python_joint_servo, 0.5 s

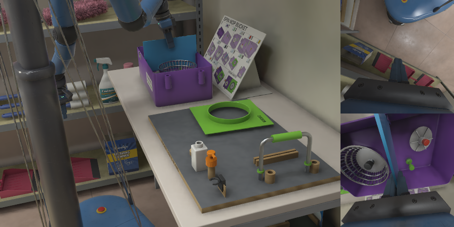R joints -42 31 70 -11 -95 61, 518 128 996, 20 -7 -98, 34 94 0, 8. L joints 92 -8 59 0 -51 0, 71 431 671, 0 0 -100, -100 -3 0, 0. Torso joints 820. Base. Camera -422 -1358 1487, 47 77 -43, 84 -55 -6
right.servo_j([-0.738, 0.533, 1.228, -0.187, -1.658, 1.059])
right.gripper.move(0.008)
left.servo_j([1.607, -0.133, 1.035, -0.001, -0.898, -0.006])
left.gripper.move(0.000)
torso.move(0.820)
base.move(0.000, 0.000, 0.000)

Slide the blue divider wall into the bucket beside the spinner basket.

right.servo_j([-0.734, 0.547, 0.957, -0.183, -1.410, 1.101])
right.gripper.move(0.000)
left.servo_j([1.602, -0.133, 1.036, -0.003, -0.900, 0.000])
